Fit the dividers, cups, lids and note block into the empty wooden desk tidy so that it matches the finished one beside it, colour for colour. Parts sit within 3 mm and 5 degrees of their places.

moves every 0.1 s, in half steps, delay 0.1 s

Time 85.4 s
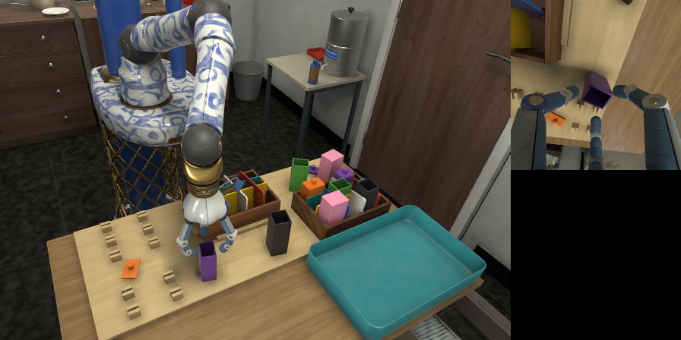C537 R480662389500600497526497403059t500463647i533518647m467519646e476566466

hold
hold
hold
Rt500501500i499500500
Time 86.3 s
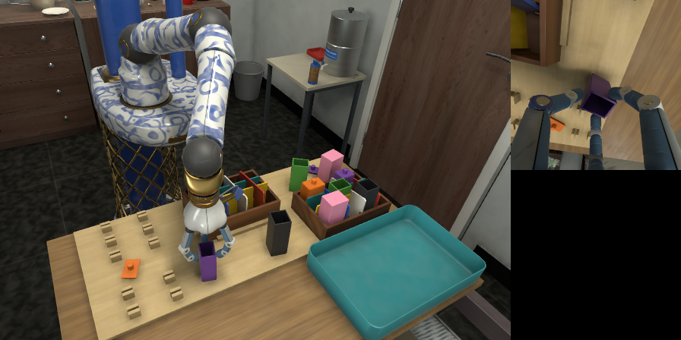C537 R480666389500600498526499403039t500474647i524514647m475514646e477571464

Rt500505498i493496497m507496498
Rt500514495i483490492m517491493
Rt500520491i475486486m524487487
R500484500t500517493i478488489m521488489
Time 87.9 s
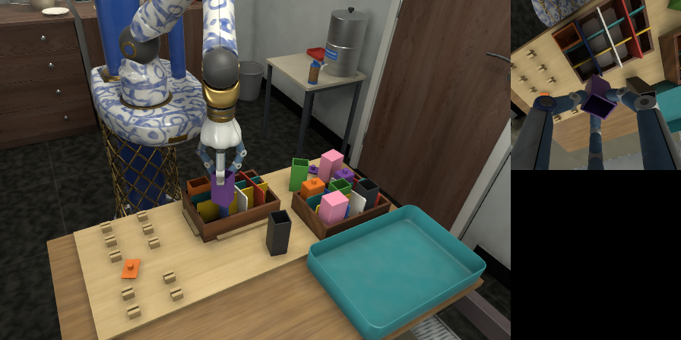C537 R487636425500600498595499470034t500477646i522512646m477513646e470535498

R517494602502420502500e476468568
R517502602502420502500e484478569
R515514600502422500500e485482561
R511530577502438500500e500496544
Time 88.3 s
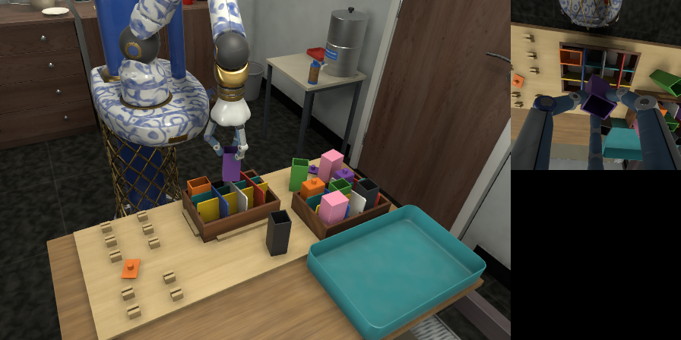C537 R491636444500600498598500520034t500477646i522512646m477513646e466531509

R508544547500462500500e514508519
R504538520500484500500
R499518506
R498504502502500500500t500510496i483493493m517494493
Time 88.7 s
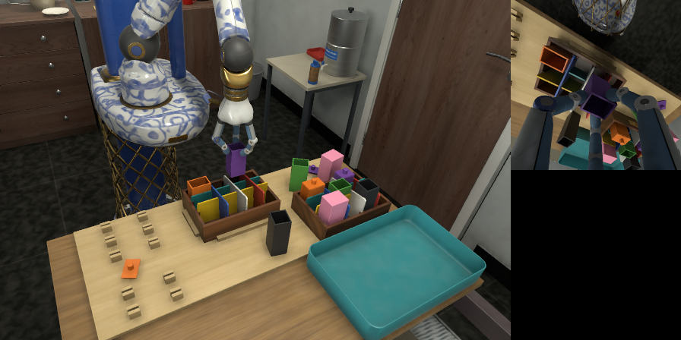C537 R493644456500600498587500550034t500477646i522512646m477513646e468531515

hold
hold
R500500500500498500500
R498504502500496498500
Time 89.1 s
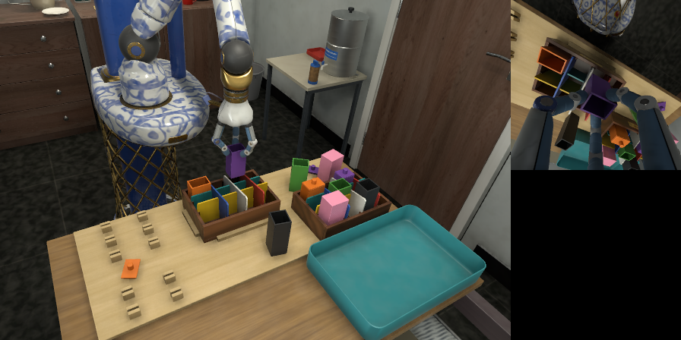C537 R493644456500600499587500550034t500478646i523513646m477513646e468531515

R498508504
R498510502t500509496i483494493
R500510500
R500510500
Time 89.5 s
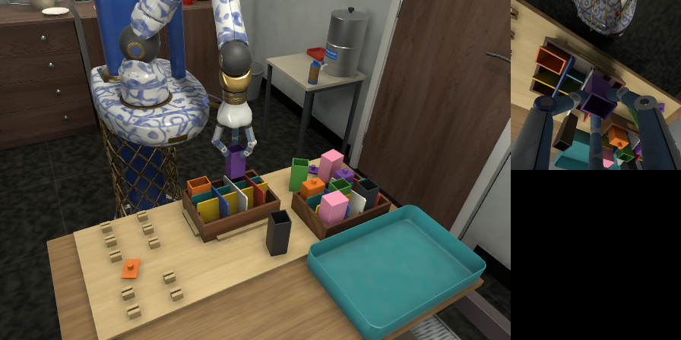C537 R492646456501600499586499551034t500478646i522513646m477513646e468531514

R500510500
R500510500
R500510500
R500510500
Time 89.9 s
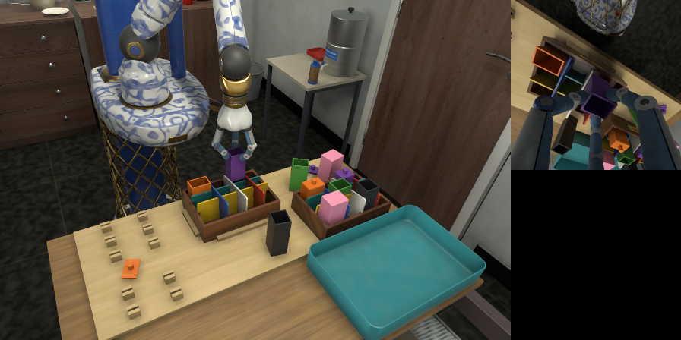C537 R492648456501600499586499551034t500478645i522513646m477513646e469532513

R500510500500500498500
R500512498498500498500
R498512498
R500510500i482494492m518494492
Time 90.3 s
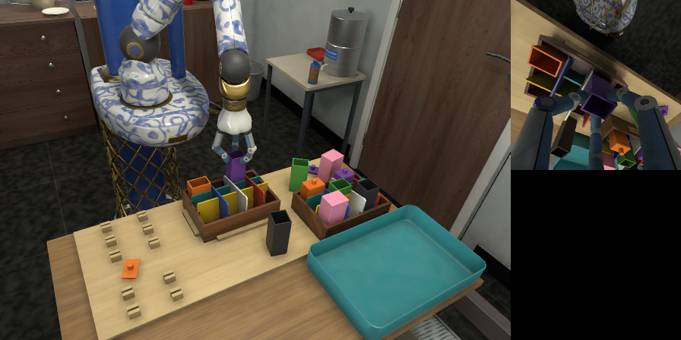C537 R493651456502600499586499551034t500478645i522513646m477513646e471533512

R500510500
R500510500
R500510500
R500510500i481493492m519493492
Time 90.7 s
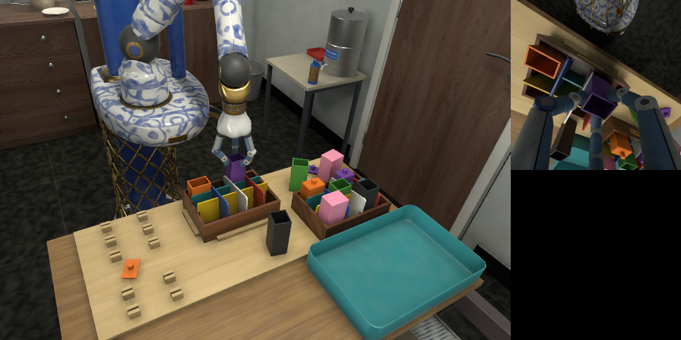C537 R493653456502600498586499551034t500478645i522513646m477514646e472534512

R500510500
R500510500
R500510500
R500510500
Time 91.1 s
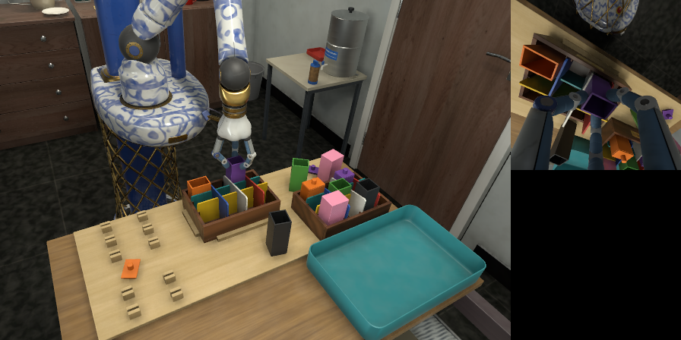C537 R493655456502600498586499551034t500478645i522513646m477513646e473535511

R500510500
R500510500502500500500
R498512500
R498512498
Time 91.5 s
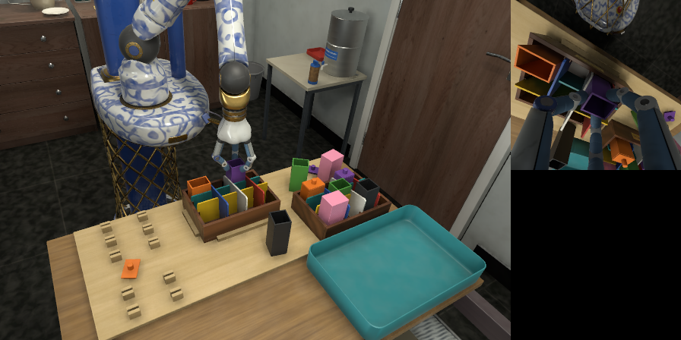C537 R493658456502600499586499551034t500478645i522513646m477513646e475537509

R500510500
R500510500
R500510500
R500510500
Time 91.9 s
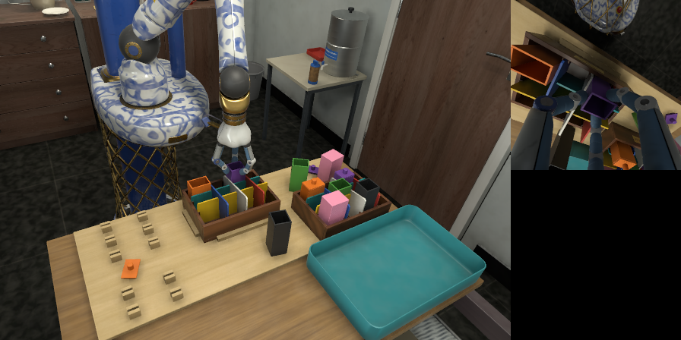C537 R493660456502600499586499552034t500478645i522513646m477513646e475537508

R500510500
R500510500
R500510500
R500510500
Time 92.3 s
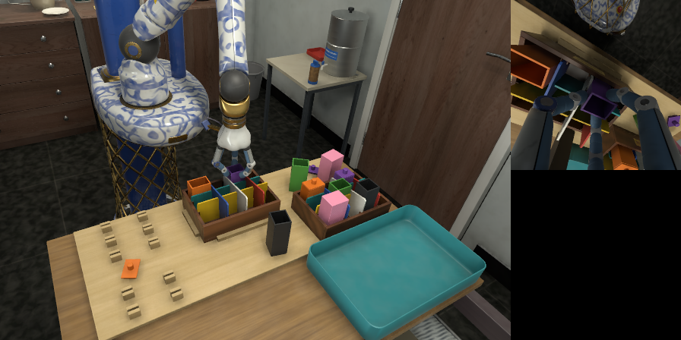C537 R493663456502600499586499552034t500478645i522513646m477513646e477539507

R500510500
R500510500
R498508500
Rt500508497i481494492m520494491
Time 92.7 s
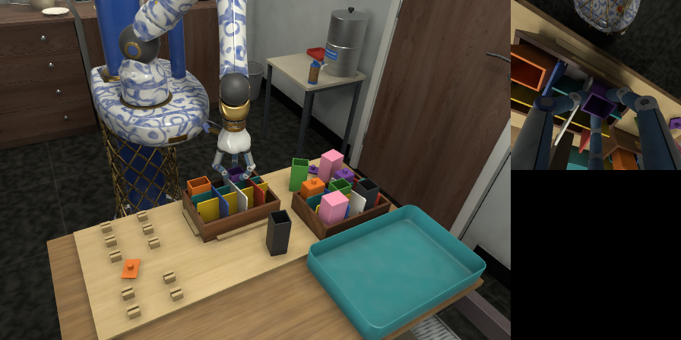C537 R493665456502600499586499552034t500478645i522513646m477513646e478540506

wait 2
Rt500506498i486496495m514495495
R500502500t500502500i496499499m504499499
Rt500499500i501500500m499500500
Rt500499500i501500500m499501500
Rt500498500i501501500m499501500
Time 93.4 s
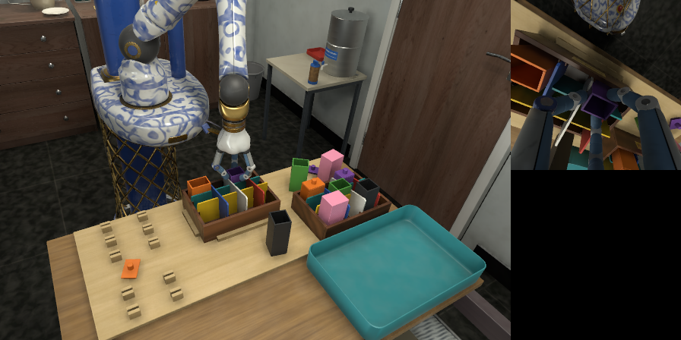C537 R493665456502600499586499552037t500477646i524514646m475514646e478540506

R500496500t500497500i501501500m499501500
R500476500t500491500i505504500m495503500
R504456502498502498500t500486500i510506500m490506500
R523442510491510487500t500488501i508505500m492505500
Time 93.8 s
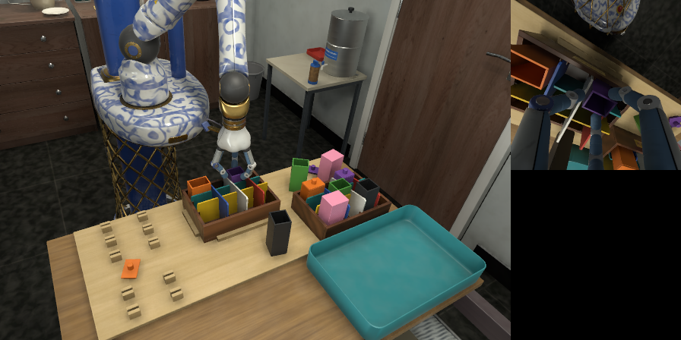C537 R493662456502600499586499551046t500471646i527516646m472516646e477539507

R545440518486518473500m495502500
R560458525483526460500
R570480528482530452500i501500500
R564492526486528459500e441470461
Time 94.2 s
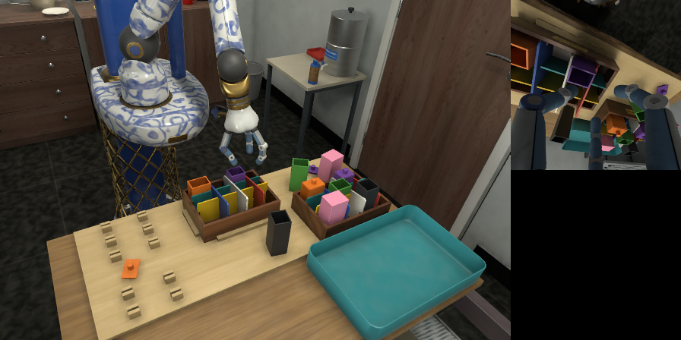C537 R506652460527595485591480537062t500462647i534520647m466519646e463528512

R548494520493522469500e459482458
R541494518498518478500e487496485
R541496518500516480500
R545496516502516478500
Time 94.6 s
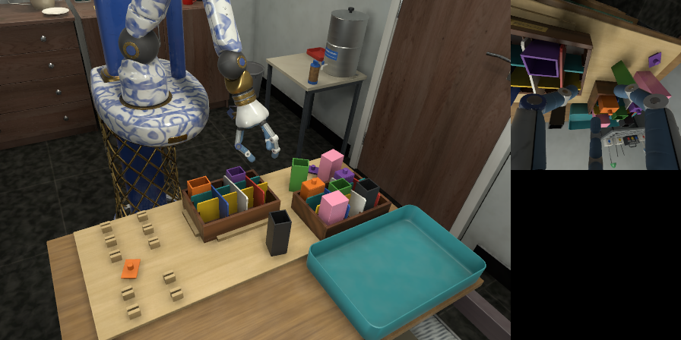C537 R516650464541588477590464525062t500461647i534519647m466519646e460527510

R565492520508522477500
R588488528518530475500
R588488530522528480500
R566492524517522485500
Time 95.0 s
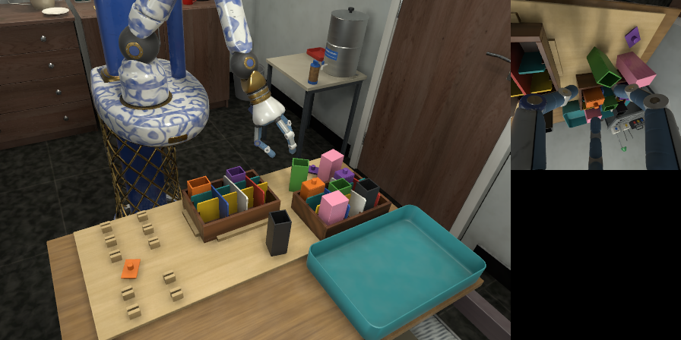C537 R532648469551583477586449505062t500461647i534519647m466519646e465529513

R537496513511512491500
hold
R502498500
hold
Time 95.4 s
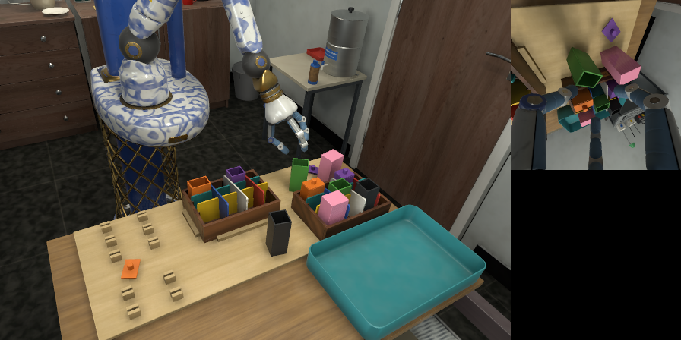C537 R537648471553582478584446497062t500461647i534519647m466519646e466530512

R500500500
R498508504503500506500
R500506502505500512500
R502508498507500517500
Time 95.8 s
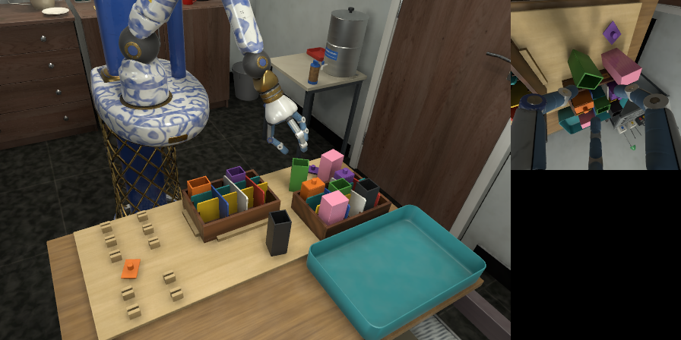C537 R537649472550584480586448497062t500461647i534519647m466519646e466530511

R506502497507500517500
R513498491508500523500
R517504493515500537500
R516522495522498548500
